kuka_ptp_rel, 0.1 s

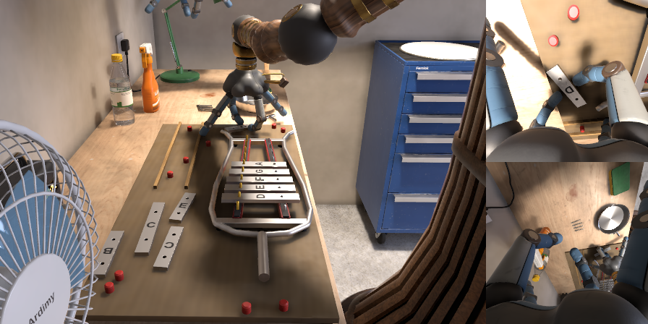R joints 64 81 -81 78 79 -96 -110, 728 -570 310, 0 0 -100, -54 84 0, 28, tips 0 -26 179, 146 0 158, 0 22 179, -146 0 158. L joints -14 53 -77 67 51 -86 24, 542 -283 17, 0 0 -100, -58 81 0, 36, tips 0 28 163, 146 0 158, 0 -28 163, -146 0 157. Torso joints 525. Base. Camera 534 932 499, 1 -90 -44, -100 -1 0

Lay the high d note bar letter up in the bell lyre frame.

R: GRIP(16.2)
R: SET_thumb({thumb_x 0.0, thumb_y -4.1, thumb_z 5.7})
R: SET_index({index_x 5.0, index_y 0.0, index_z -5.0})
R: SET_middle({middle_x 0.0, middle_y 17.9, middle_z 9.6})
R: SET_ring({ring_x -2.0, ring_y 0.0, ring_z -3.0})
L: GRIP(29.6)
L: SET_thumb({thumb_x 0.0, thumb_y -5.0, thumb_z 0.0})
L: SET_middle({middle_x 0.0, middle_y 4.7, middle_z 0.1})
